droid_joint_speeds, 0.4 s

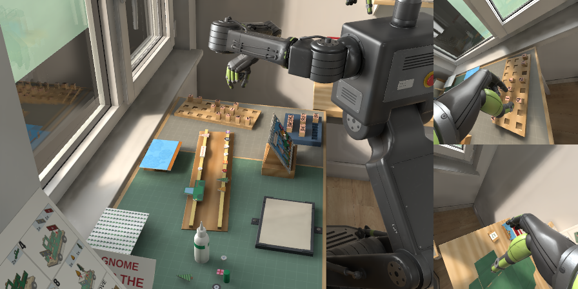R joints 105 54 -70 117 -101 97 -119, 448 -204 364, 0 0 -100, 100 0 0, 96, tips 15 -12 123, 21 106 124, 4 106 125, -13 107 122, -28 104 102. L joints 90 35 -104 96 66 -106 142, 500 246 110, 1 0 -100, -14 -99 0, 15, tips 15 -25 124, 15 -68 126, 6 -43 74, -10 -40 66, -21 -39 60. Torso joints 342. Base. Camera -885 923 853, 77 -33 -55, -39 -92 1

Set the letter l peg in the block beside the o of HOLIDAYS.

[0.01, 0.00, -0.01, 0.00, 0.01, 0.00, 0.00, 0.00, 0.000, 0.000, 0.000, 0.000, 0.000, 0.000, 0.000, 0.000, 0.000, 0.000, 0.000, 0.000, 0.000, 0.000, 0.000, 0.13, -0.11, -0.27, -0.71, 0.64, 0.00, 0.58, 0.84, 0.000, 0.000, 0.000, 0.000, 0.000, 0.000, 0.000, 0.000, 0.000, 0.000, 0.000, 0.000, 0.000, 0.000, 0.000, -0.003, 0.000, 0.000, 0.000]
